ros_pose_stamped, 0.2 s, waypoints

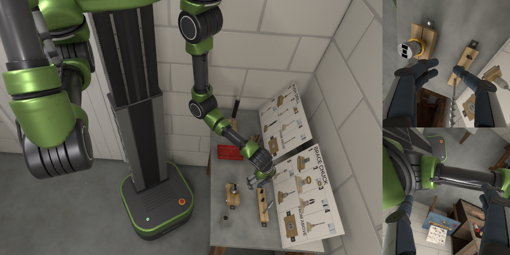R 214 -266 1704, 0 0 -100, 100 0 0, 126, tips 0 -75 146, 12 74 147, -12 74 147. L 487 347 923, 0 -17 -99, 30 94 -16, 28, tips 0 22 145, 12 -23 146, -12 -23 146. Camera 796 -236 2034, -53 34 -78, 49 87 4
right_pose: {position: {x: 0.2136, y: -0.2663, z: 1.7043}, orientation: {x: -0.707, y: -0.707, z: 0.000, w: 0.001}}
right_gripper: {position: 0.1261}
right_thumb: {thumb_x: 0.0000, thumb_y: -0.0748, thumb_z: 0.1456}
right_index: {index_x: 0.0115, index_y: 0.0736, index_z: 0.1467}
right_middle: {middle_x: -0.0115, middle_y: 0.0736, middle_z: 0.1467}
left_pose: {position: {x: 0.4871, y: 0.3472, z: 0.9228}, orientation: {x: 0.149, y: 0.985, z: -0.083, w: 0.012}}
left_gripper: {position: 0.0276}
left_thumb: {thumb_x: 0.0000, thumb_y: 0.0217, thumb_z: 0.1449}
left_index: {index_x: 0.0115, index_y: -0.0229, index_z: 0.1463}
left_middle: {middle_x: -0.0115, middle_y: -0.0230, middle_z: 0.1461}

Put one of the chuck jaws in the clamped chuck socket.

right_pose: {position: {x: 0.2134, y: -0.2654, z: 1.7044}, orientation: {x: -0.708, y: -0.707, z: 0.000, w: 0.001}}
left_pose: {position: {x: 0.5111, y: 0.3991, z: 0.8930}, orientation: {x: 0.019, y: 0.993, z: -0.114, w: 0.033}}
left_gripper: {position: 0.0181}
left_thumb: {thumb_x: 0.0000, thumb_y: 0.0197, thumb_z: 0.1449}
left_index: {index_x: 0.0115, index_y: -0.0209, index_z: 0.1463}
left_middle: {middle_x: -0.0115, middle_y: -0.0220, middle_z: 0.1461}
